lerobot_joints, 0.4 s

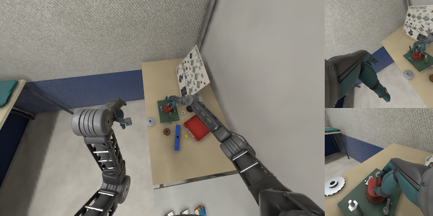R joints 33 20 -37 59 69 -44 -8, 623 -119 76, -15 45 -88, 95 33 0, 14, tips 15 25 124, 16 64 125, 6 44 70, -10 40 62. L joints 17 -7 -15 134 -13 -116 7, 451 140 380, 0 0 -100, -100 0 0, 96, tips 15 12 123, 21 -106 124, 4 -106 125, -13 -107 122. Torso joints 553. Base. Head -9 63. Camera 222 -9 847, 45 -7 -89, -15 -99 0
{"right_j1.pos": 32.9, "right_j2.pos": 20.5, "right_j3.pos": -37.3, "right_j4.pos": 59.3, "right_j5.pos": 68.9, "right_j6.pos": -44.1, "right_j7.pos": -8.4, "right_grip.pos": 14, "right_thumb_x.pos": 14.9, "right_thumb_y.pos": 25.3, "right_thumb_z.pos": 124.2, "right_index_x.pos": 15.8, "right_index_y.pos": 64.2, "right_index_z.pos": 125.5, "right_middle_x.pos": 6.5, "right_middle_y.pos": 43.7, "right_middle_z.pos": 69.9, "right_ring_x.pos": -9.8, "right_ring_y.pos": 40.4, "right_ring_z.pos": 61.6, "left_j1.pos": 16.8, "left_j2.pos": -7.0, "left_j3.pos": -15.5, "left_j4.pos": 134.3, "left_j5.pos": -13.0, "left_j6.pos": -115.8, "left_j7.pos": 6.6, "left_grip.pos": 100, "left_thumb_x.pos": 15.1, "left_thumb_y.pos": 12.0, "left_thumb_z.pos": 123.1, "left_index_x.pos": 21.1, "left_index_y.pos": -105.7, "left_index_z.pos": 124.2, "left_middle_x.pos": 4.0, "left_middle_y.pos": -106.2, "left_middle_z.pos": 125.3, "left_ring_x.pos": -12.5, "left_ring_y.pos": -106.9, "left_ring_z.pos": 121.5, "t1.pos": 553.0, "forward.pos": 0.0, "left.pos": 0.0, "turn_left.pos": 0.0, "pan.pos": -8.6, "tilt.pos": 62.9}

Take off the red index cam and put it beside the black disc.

{"right_j1.pos": 33.2, "right_j2.pos": 24.7, "right_j3.pos": -37.0, "right_j4.pos": 70.2, "right_j5.pos": 65.1, "right_j6.pos": -49.2, "right_j7.pos": 1.5, "right_grip.pos": 0, "right_thumb_x.pos": 16.7, "right_thumb_y.pos": 42.6, "right_thumb_z.pos": 119.5, "right_index_x.pos": 18.1, "right_index_y.pos": 46.2, "right_index_z.pos": 119.4, "right_middle_x.pos": 6.5, "right_middle_y.pos": 43.8, "right_middle_z.pos": 65.6, "right_ring_x.pos": -9.8, "right_ring_y.pos": 40.9, "right_ring_z.pos": 58.3, "left_j1.pos": 16.8, "left_j2.pos": -7.0, "left_j3.pos": -15.5, "left_j4.pos": 134.3, "left_j5.pos": -13.0, "left_j6.pos": -115.8, "left_j7.pos": 6.7, "left_grip.pos": 100, "left_thumb_x.pos": 15.1, "left_thumb_y.pos": 12.0, "left_thumb_z.pos": 123.1, "left_index_x.pos": 21.1, "left_index_y.pos": -105.7, "left_index_z.pos": 124.2, "left_middle_x.pos": 4.0, "left_middle_y.pos": -106.2, "left_middle_z.pos": 125.3, "left_ring_x.pos": -12.6, "left_ring_y.pos": -106.9, "left_ring_z.pos": 121.5, "t1.pos": 553.0, "forward.pos": 0.0, "left.pos": 0.0, "turn_left.pos": 0.0, "pan.pos": -8.6, "tilt.pos": 62.8}
